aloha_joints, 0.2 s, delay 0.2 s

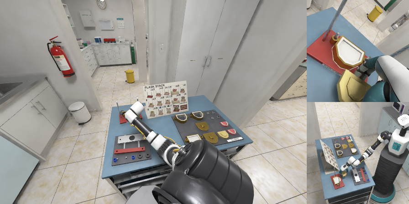R joints 19 22 86 2 -74 32, 529 -427 929, -1 0 -100, 84 -55 0, 56, tips 16 11 125, 24 83 125, 7 83 125, -10 42 56, -22 42 51. Torso joints 442. Base. Head -51 38. Camera 52 -69 1558, 50 -61 -62, -77 -63 0
[0.333, 0.379, 1.501, 0.031, -1.287, 0.554, 0.59, 0.016, 0.011, 0.125, 0.024, 0.083, 0.125, 0.007, 0.083, 0.125, -0.010, 0.042, 0.056, -0.022, 0.042, 0.051, 0.442, 0.000, 0.000, 0.000, -0.883, 0.663]

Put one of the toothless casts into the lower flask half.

[0.330, 0.384, 1.503, 0.038, -1.284, 0.556, 0.43, 0.017, 0.033, 0.121, 0.023, 0.070, 0.124, 0.006, 0.072, 0.123, -0.011, 0.042, 0.057, -0.022, 0.042, 0.051, 0.442, 0.011, 0.011, 0.041, -0.883, 0.663]
